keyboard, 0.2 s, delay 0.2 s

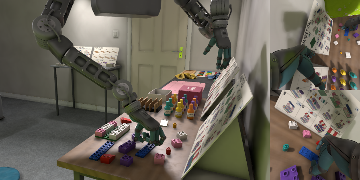R 57 376 744, 1 100 0, 87 -1 -49, 26, tips 16 18 106, 16 75 108, 6 44 75, -10 40 66. L 348 82 999, -16 89 43, -30 -46 83, 96, tips 15 12 123, 21 -106 124, 4 -106 125, -13 -107 122. Base. Camera 390, 0 22 97, 100 -2 0

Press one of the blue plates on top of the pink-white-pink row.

R> f6 s1
